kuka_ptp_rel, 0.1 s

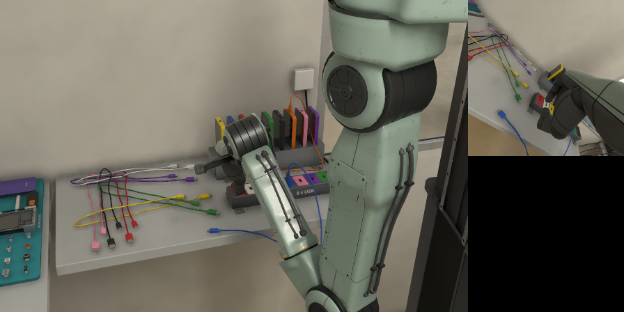R joints 55 -3 139 -24 -91 9, 260 -398 968, -13 -23 -97, 22 -95 20, 6, tips 22 39 129, 24 75 130, 8 53 89, -13 48 80. Torso joints 645. Camera 285 672 1612, -2 -88 -47, -100 2 -1

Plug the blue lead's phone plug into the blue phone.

PTP_REL {A1 0.48, A2 -0.29, A3 -1.73, A4 1.90, A5 -0.43, A6 5.37}
GRIP(5.8)
